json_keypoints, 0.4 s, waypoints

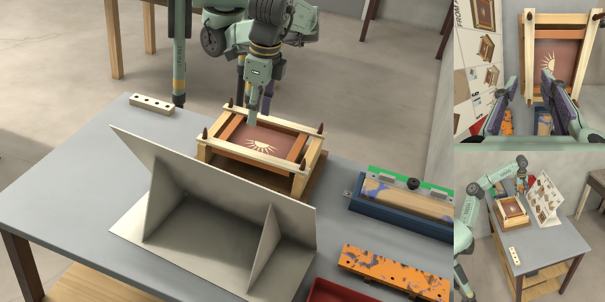R 783 28 222, 0 0 -100, -88 48 0, 42. Base. Camera 1633 -150 792, -78 11 -62, 9 99 6
{"arm": {"points": [782.5, 28.5, 342.1, 809.7, 13.1, 222.2, 755.4, 42.8, 222.0]}, "base": [0.0, 0.0, 0.000]}

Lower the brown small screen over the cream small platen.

{"done": true}
